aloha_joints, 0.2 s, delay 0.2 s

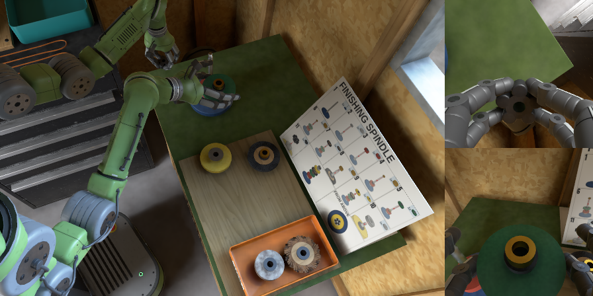R joints -31 -12 69 59 124 77 -77, 655 0 243, 86 -7 -50, -8 -100 1, 122, tips 18 -69 147, 18 69 147, -18 54 149, -18 -50 149. L joints 9 37 12 57 130 135 65, 631 287 75, 0 0 -100, -57 82 0, 10, tips 18 13 146, 18 -13 146, -18 -22 147, -18 23 146. Torso joints 738. Base. Camera 283 -482 1073, 28 34 -90, 80 -60 2
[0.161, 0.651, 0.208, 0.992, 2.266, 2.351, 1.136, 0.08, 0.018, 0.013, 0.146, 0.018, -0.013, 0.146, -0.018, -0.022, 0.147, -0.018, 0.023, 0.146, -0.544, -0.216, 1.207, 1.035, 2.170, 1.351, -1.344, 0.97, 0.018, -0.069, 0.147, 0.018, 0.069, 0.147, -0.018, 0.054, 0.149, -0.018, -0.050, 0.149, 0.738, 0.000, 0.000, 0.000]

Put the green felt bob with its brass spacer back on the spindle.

[0.161, 0.651, 0.209, 0.992, 2.265, 2.352, 1.135, 0.00, 0.018, 0.002, 0.141, 0.019, 0.000, 0.140, -0.017, 0.008, 0.133, -0.017, -0.003, 0.136, -0.599, 0.118, 1.106, 0.808, 2.281, 1.295, -1.421, 0.97, 0.018, -0.069, 0.147, 0.018, 0.070, 0.147, -0.018, 0.039, 0.150, -0.018, -0.033, 0.149, 0.738, 0.000, 0.000, 0.000]
